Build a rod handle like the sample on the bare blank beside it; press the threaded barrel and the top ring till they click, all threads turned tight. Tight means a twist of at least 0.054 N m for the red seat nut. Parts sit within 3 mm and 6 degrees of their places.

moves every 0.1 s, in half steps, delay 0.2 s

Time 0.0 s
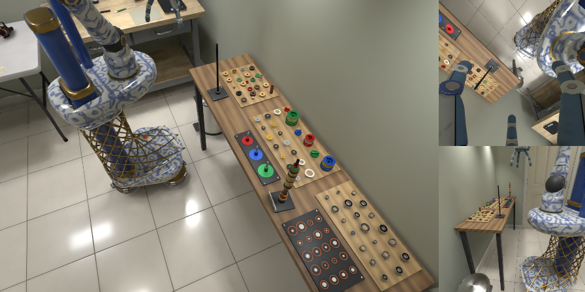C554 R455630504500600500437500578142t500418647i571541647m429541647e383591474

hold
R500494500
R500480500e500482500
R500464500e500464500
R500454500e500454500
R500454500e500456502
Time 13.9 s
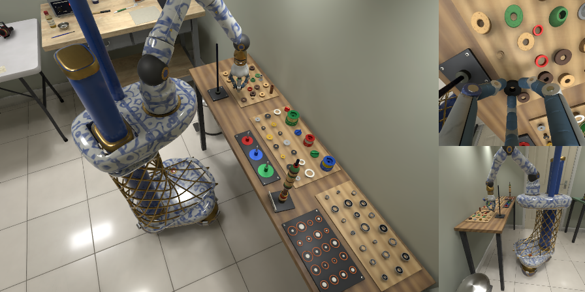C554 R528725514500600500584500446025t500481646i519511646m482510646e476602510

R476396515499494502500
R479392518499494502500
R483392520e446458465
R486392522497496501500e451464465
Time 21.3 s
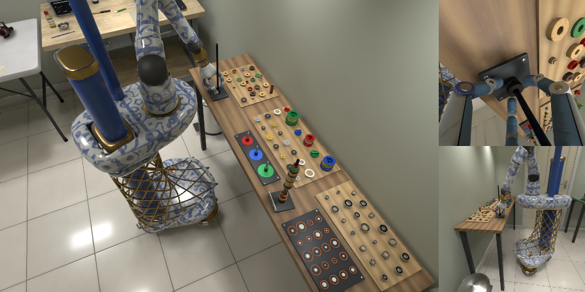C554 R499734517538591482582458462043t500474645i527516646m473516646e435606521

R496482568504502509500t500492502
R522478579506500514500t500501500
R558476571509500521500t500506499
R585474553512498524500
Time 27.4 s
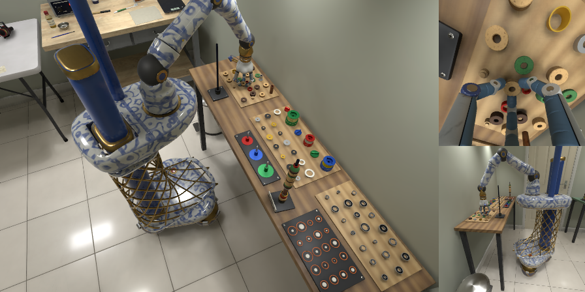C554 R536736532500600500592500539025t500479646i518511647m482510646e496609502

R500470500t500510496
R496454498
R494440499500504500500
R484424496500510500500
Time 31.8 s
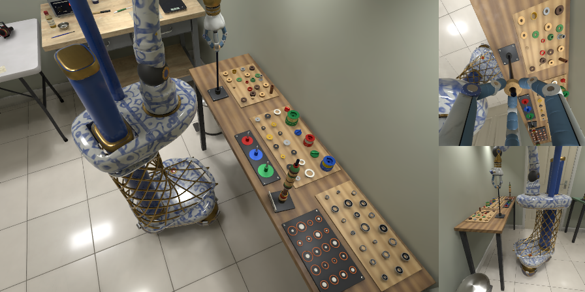C554 R501670516509600496590491457025t500481646i519512647m483512646e452567463

R492528503489500478500
R492532503488498476500
R492538503489498474500t500506498m512489493
R492558503491500479500
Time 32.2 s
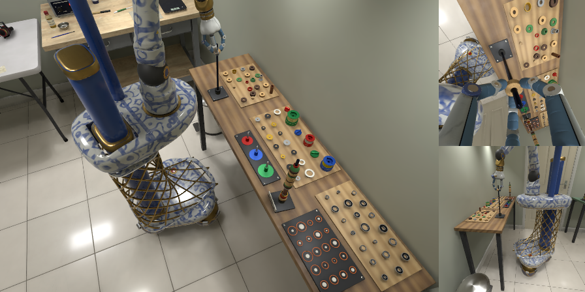C554 R501676516524596488587473459026t500482645i519513647m483513647e451568466

R492580503492500485500
R495594502496500491500t500505498i484490492m515494493
R496602500i482492491m517497492
R498606499t500502499i482494493m518498493
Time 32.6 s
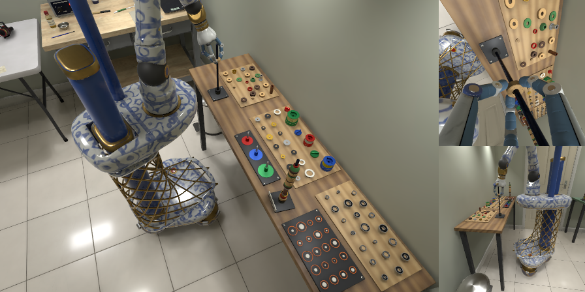C554 R500689517537591482583459461024t500484645i521510647m481507646e451571477

R498606499i481495492m517499493
R498602499
R498596499501500498500m517499493
R498584499m517499493
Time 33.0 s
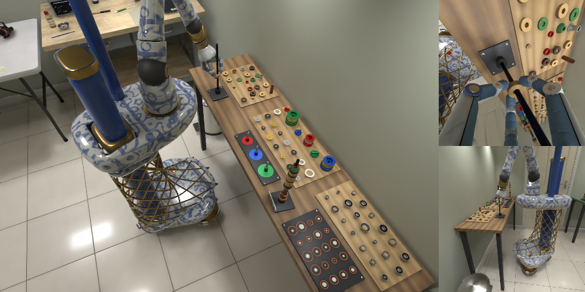C554 R499711517537591482582459461024t500485645i522510647m481508646e452581496

R498570499t500501499
R499550497t500501500i480496492m517499493
R498534499
R498516499t500500501i479496491m517499493
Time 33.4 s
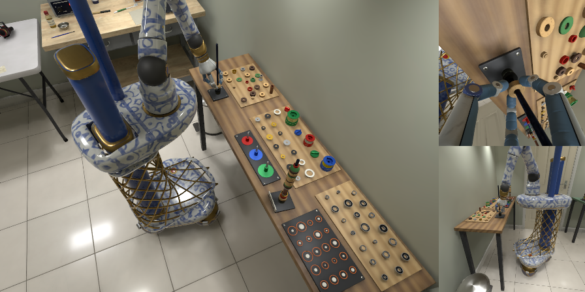C554 R499728517538591482582458461024t500485644i522510647m482509646e450594512

Rt500499500i479497491
R501500498i478497491
hold
Ri483497494m512497495
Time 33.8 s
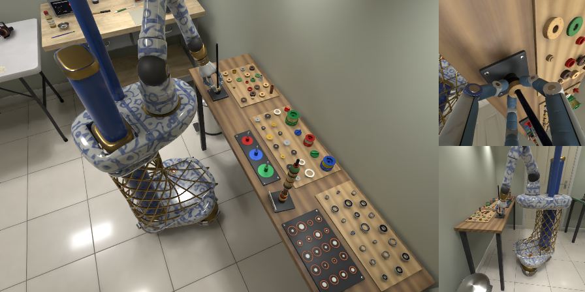C554 R499731517538591482582458461025t500484645i523510647m482510646e449598515

Ri494499498m505500498
Ri501500500m500501500
Rt500499500i501501500m499501500
Rt500498500i501501500m499502500
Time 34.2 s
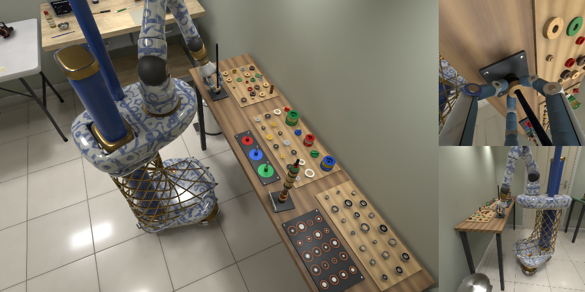C554 R499731517538591482582458461026t500484645i523510647m481510646e449598515

Rt500497501i501502500m498502500
Rt500492501i504503500m495503500
Rt500488501i505505499m493504500
Ri503504499
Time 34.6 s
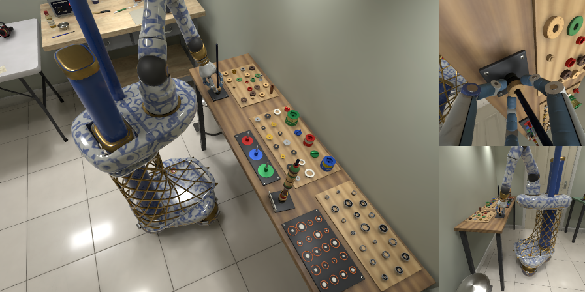C554 R499731516538591482582458461031t500481645i525512647m479512646e449598515

Rt500494501i500502500
R497500501t500497501i499500500
R487498507
R475494514
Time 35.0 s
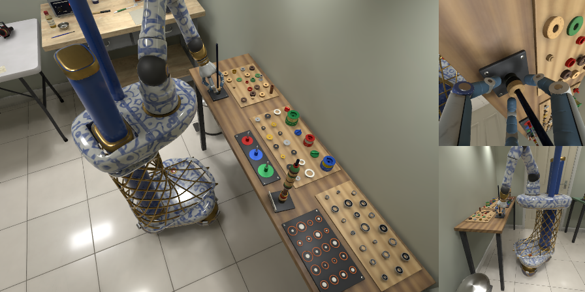C554 R499731517538591482582458461046t500470646i529516647m473515646e449598516

R469490529500496500500i499500500
R471488543501490503500
R488484562502482505500
R511482574503474508500
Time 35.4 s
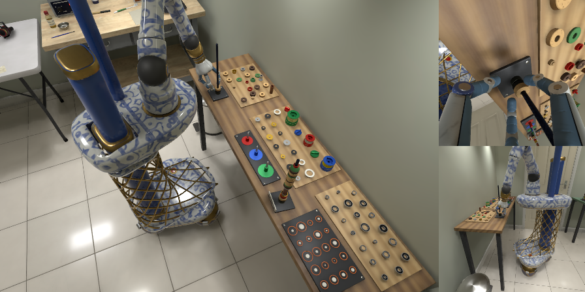C554 R494730521538591483583458463047t500469647i528516647m473515646e446597515

R534482570503468511500
R548484559503464511500
R558486544502464513500
R565488532503464515500
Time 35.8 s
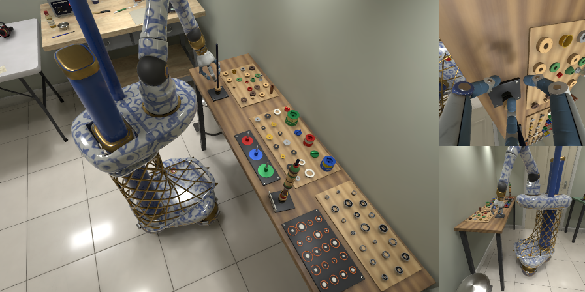C554 R497726536535593492591464480046t500469647i527516647m473515646e453595512

R574488518503464515500
R577488509502464514500
R580488503499464515500
R582488498499464515500
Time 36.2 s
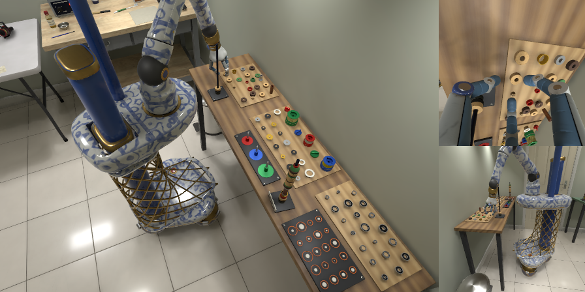C554 R512724542527596501596473504046t500469647i527516647m473515646e472594506

R587486494499464515500
R587486494497464514500
R588486496497466514500e586544439
R589488499494466515500
